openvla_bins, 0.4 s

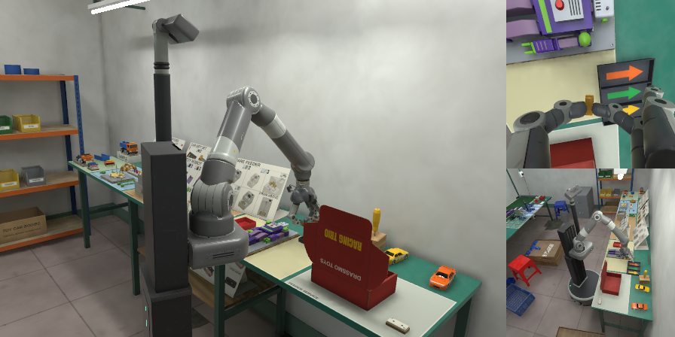R 223 242 1692, 5 96 28, 85 -19 49, 6, tips 0 -18 158, 30 102 174, 0 12 160, -30 107 171. Base. Camera 1558, 3 -97 -24

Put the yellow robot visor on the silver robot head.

94 112 194 128 113 125 0 128 128 128 128 128 128 128 128 128 128 128 128 128 128 128
